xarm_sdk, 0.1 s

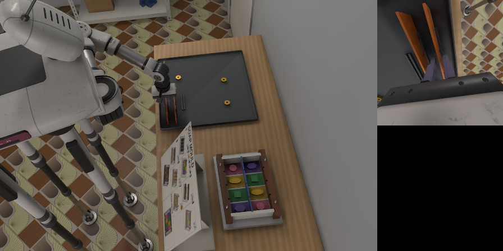R 498 181 41, 0 1 -100, -96 29 0, 17. Base. Camera 297 -845 1336, 16 55 -82, 93 -37 -7
arm.set_servo_cartesian([498.0, 181.0, 40.6, -179.9, 0.5, -107.1])
arm.set_gripper_position(131)
base.move(0.0, 0.0, 0.0)

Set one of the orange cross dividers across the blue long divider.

arm.set_servo_cartesian([497.8, 181.0, 40.2, -179.9, 0.5, -107.3])
